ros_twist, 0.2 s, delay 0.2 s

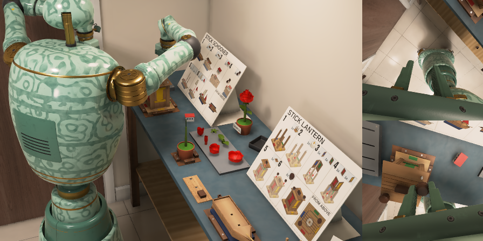R 585 -91 192, -1 2 -100, -24 -97 -1, 23. L 384 181 245, 2 0 -100, -21 -98 0, 36. Base. Camera -1164 -1089 1143, 76 40 -51, 47 -88 0

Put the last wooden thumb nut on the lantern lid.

right_twist: {linear: {x: 0.004, y: -0.001, z: -0.050}, angular: {x: 0.00, y: 0.00, z: 0.00}}
right_gripper: {position: 0.013}
left_twist: {linear: {x: 0.000, y: 0.000, z: 0.000}, angular: {x: 0.00, y: 0.00, z: 0.00}}
left_gripper: {position: 0.036}
cmd_vel: {linear: {x: 0.000, y: 0.000}, angular: {z: 0.00}}
